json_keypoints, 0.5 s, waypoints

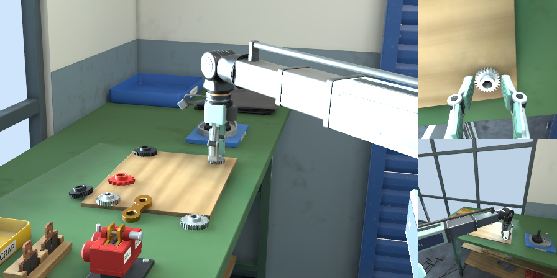R 586 -490 856, 0 0 -100, -9 -100 0, 42. Base. Camera 283 982 1350, 21 -93 -29, -97 -22 2
{"arm": {"points": [585.8, -489.7, 975.6, 588.7, -459.0, 855.5, 583.2, -520.8, 855.7]}, "base": [0.0, 0.0, 0.000]}

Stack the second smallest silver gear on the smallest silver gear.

{"arm": {"points": [586.3, -489.4, 974.9, 587.5, -472.6, 854.8, 584.7, -506.5, 854.9]}, "base": [-0.6, 0.0, 0.000]}
